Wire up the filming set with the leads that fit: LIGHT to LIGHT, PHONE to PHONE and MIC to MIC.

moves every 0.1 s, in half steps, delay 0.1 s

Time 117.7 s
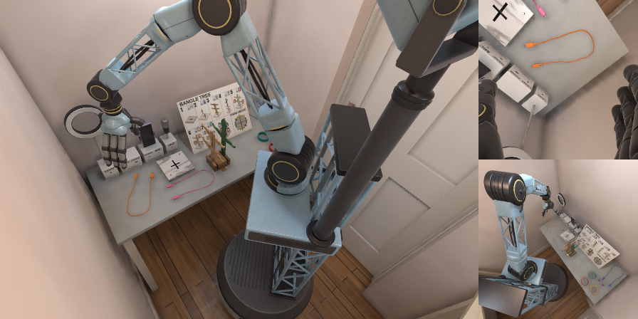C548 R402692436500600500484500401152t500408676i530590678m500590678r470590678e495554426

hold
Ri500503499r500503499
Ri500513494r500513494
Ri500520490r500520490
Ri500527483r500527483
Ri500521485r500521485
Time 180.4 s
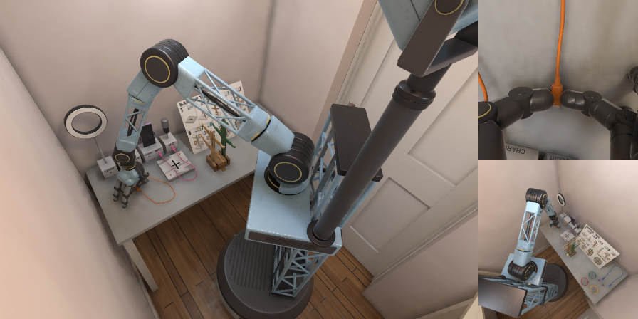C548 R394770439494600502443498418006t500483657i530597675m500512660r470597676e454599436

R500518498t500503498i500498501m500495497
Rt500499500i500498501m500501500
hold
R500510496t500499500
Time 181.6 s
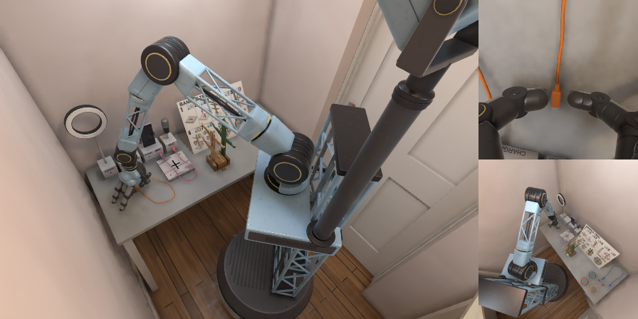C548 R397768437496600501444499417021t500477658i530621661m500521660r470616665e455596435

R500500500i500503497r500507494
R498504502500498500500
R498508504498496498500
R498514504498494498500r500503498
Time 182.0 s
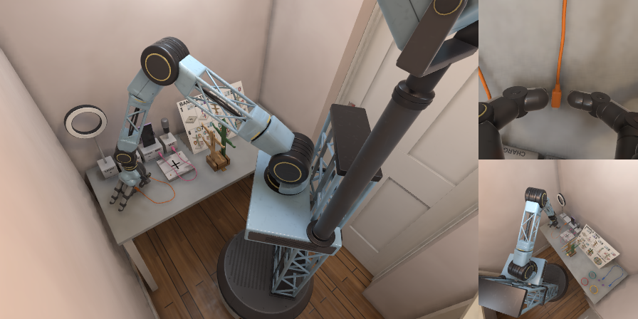C548 R397768437496600501445499417021t500477658i530624657m500521660r470623659e455597435

R498520502
R500520500r500502498
R500516500
R500508500
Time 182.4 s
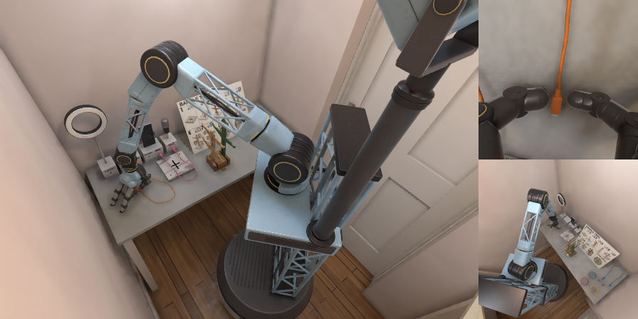C548 R397772437497600501447499415021t500477658i530624657m500521660r470625657e454600437

R500504500
hold
R500504500
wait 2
Rt500503500m500497500
R498502498t500504500m500495500
hold
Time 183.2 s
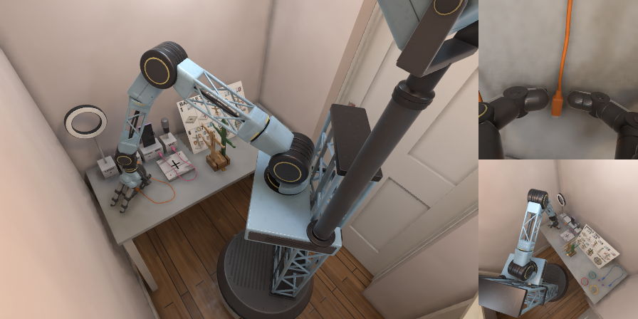C548 R397773438497600501447499415018t500478657i530624657m500520660r470625657e453601437

Rt500503501m500496501
Rt500503501m500496501
Rm500495500
Rt500501499m500497498r500499501
Rt500505496i500495505m500489493r500494505
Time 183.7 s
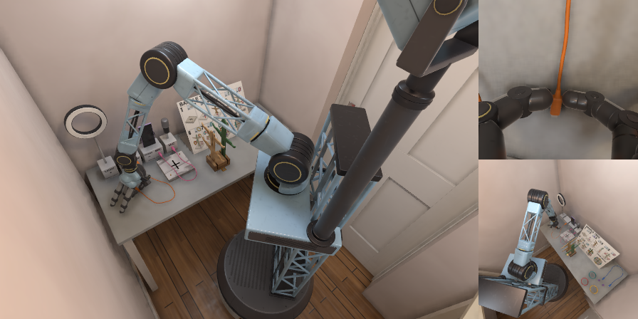C548 R396773437497600501447499415010t500481658i530625657m500515660r470625657e453601437

R502502500t500510494i500493506m500482489r500493506
R504490504t500511493i500493506m500481488r500492506
R505476510t500512494i500490508m500481489r500492506
R509456523500502500500i500492506r500492506
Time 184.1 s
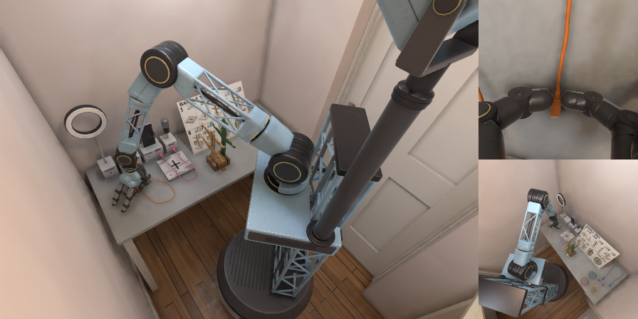C548 R397771438497600501447499415007t500482656i530616665m500513659r470617663e454601437

R510440531502506500500r500492505
R515430543502508500500i500497502r500492505
R520430555502510500500r500492505
R524446570502516500500r500492505
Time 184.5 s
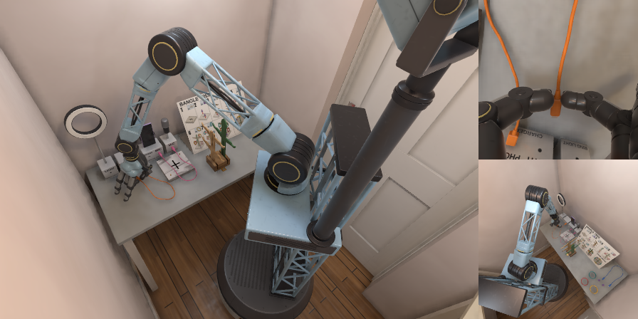C548 R400758446496600502443500418007t500483657i530607671m500513659r470607670e461591440

R525468576502520498500i500501499r500492505
R527496580502522498500
R529520584502520500500
R521536578502516500500
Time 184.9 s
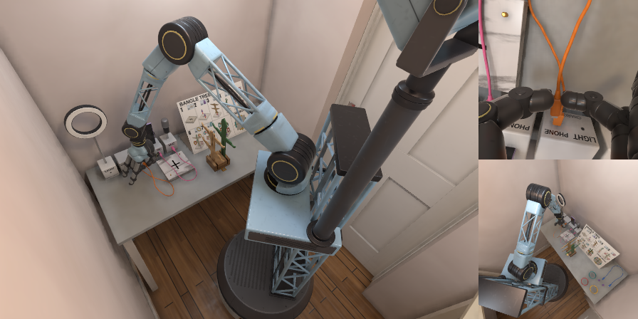C548 R405754462497600504432501427007t500483657i530604673m500513659r470599675e468586446

R514542567502512498500
R503540548
R498532534502502500500
R495520522
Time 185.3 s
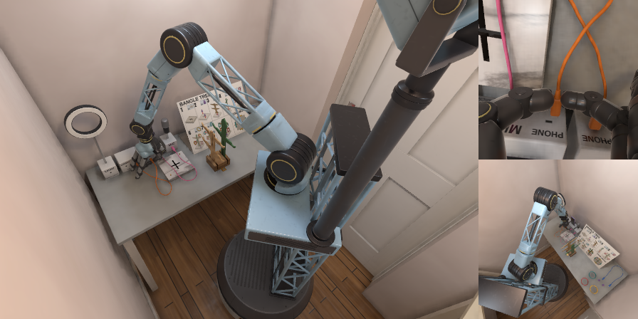C548 R408761475498600505427502432007t500483657i530603674m500513659r470598676e467593454

R493510512
hold
hold
hold
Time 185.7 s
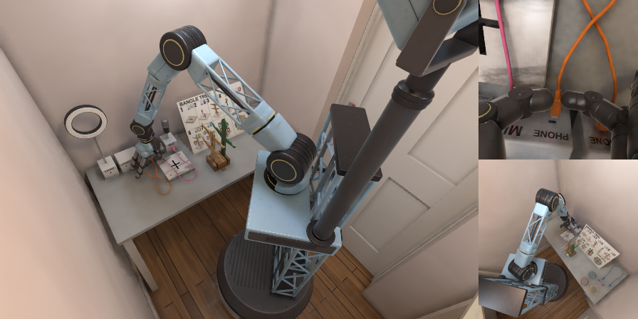C548 R407764478498600505427502432007t500483657i530603674m500513659r470598676e465596455

hold
hold
R498502504502504502500
R495502508
R495500508500502500500
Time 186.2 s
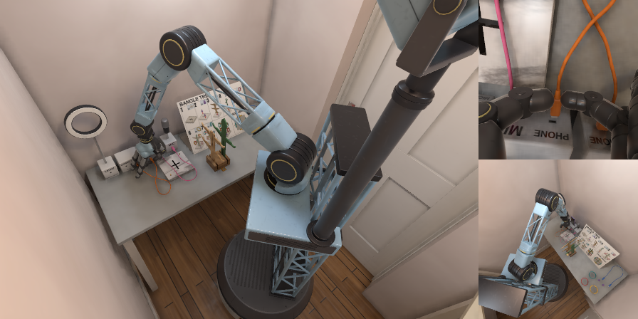C548 R406764478497600506426502433007t500483657i530603674m500513659r470598676e465596455

R495500508500502500500
R496500506
R496500504
R496500506
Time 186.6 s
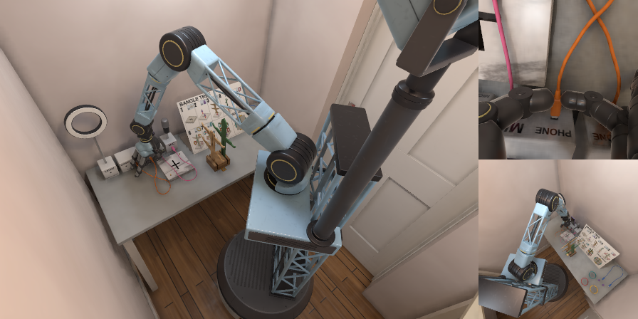C548 R405765480497600506425502434007t500483657i530603674m500513659r470598676e465596455

hold
R498498504
hold
hold
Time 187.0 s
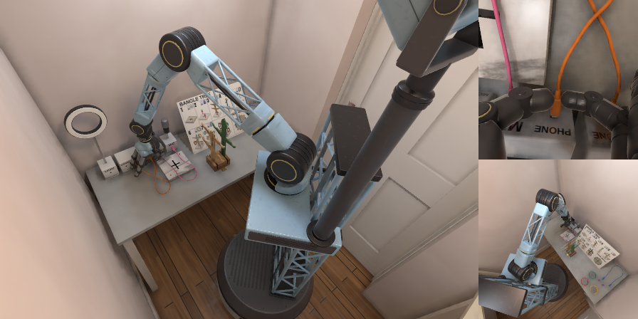C548 R405765480497600506425502434007t500483657i530603674m500513659r470598676e465597455

hold
R500500502
R502498500
R504498498498500502500
R504498500
R502498504498500502500
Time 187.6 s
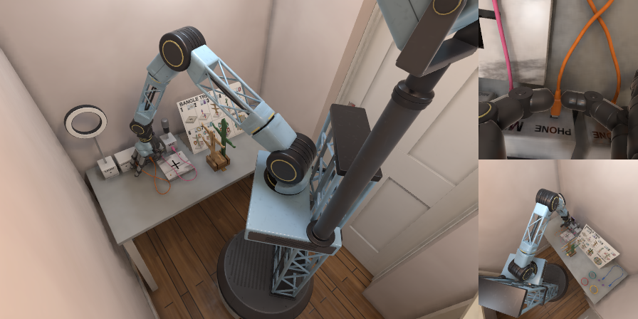C548 R405764480497600506425502434007t500483657i530603674m500513659r470598676e465596456

R498500504
R498500504
R498500506
hold
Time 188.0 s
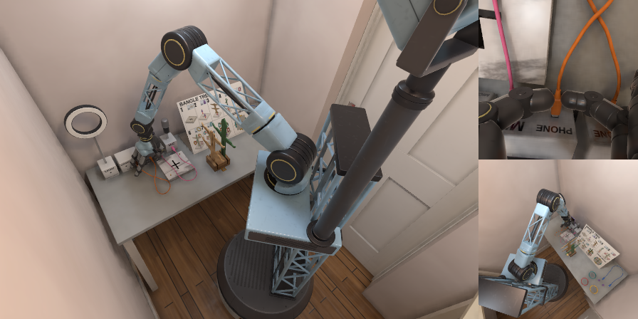C548 R405764480496600505425501434007t500483657i530603674m500513659r470598676e466596457

hold
R500500500
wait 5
R502500500
R502500498
R504502496502500502500
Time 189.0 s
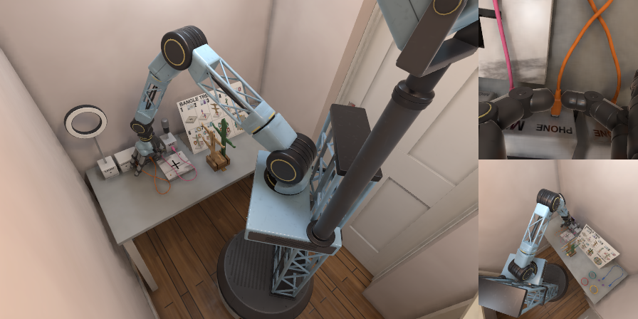C548 R405764480496600505425501434007t500483657i530603674m500513659r470598676e466596457

R504502496506500506500
R502502498507500508500
R500500502
hold
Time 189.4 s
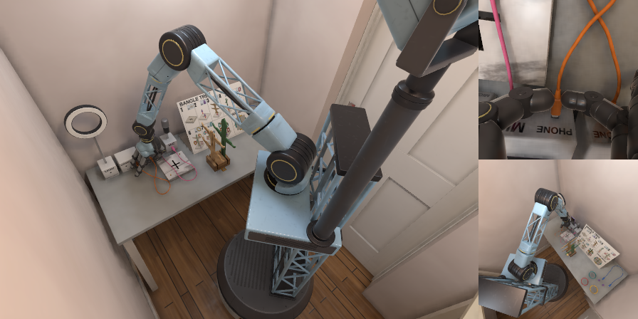C548 R406764480493599509425500434007t500483657i530603674m500513659r470598676e465595453

R498500506
R498500506
R498502506
hold
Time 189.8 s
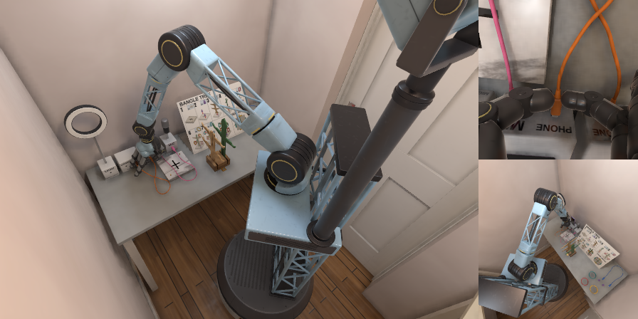C548 R405764480492599509425500434007t500483657i530603674m500513659r470598676e465595453

R500500500
hold
hold
hold
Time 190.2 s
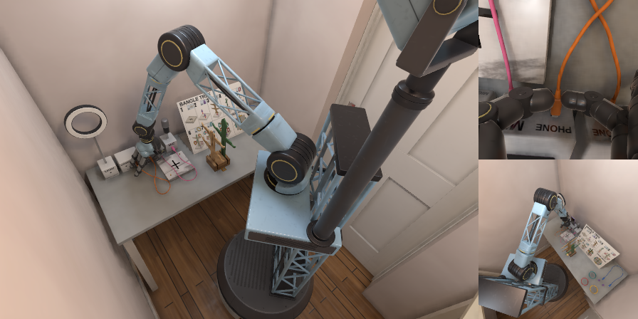C548 R405764480492599509425500434007t500483657i530603674m500513659r470598676e465595453

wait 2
R502502502
R504502500498500498500
hold
R504502500496500498500
hold
